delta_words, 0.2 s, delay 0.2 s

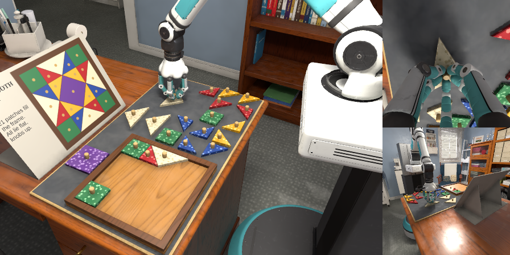R -61 660 1016, 1 100 0, 36 0 -93, 17, tips 0 -16 147, 15 -5 147, 10 13 147, -10 14 147, -16 -5 147. Base. Camera 704, 0 63 78, 100 -1 0

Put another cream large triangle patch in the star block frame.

R right 1 down 1 close 17t500507497i488504496m493491496r506492497l511503496 B500500500
